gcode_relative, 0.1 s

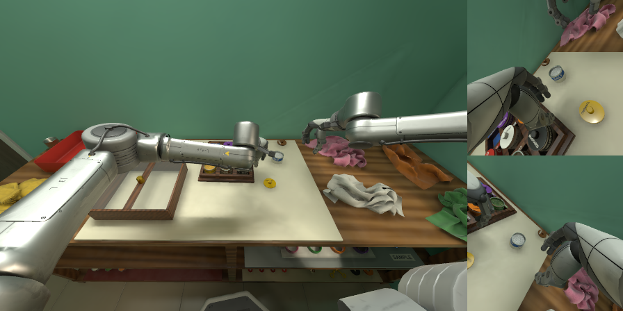R 580 -400 172, 0 0 -100, 100 0 0, 49, tips 13 18 134, 26 84 135, 7 84 135, -11 43 71. L 599 -197 100, 5 -3 -100, -79 61 -6, 33, tips 15 -26 134, 26 -76 136, 7 -75 136, -11 -44 69. Base. Camera 138 -16 565, 74 -12 -67, -16 -99 0

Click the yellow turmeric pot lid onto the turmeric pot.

T1 G91 G1 X0.0 Y0.0 Z0.0 A0.0 B0.0 C0.0 S48.8
T2 G91 G1 X-14.5 Y-9.1 Z-7.8 A0.0 B0.0 C0.8 S33.5
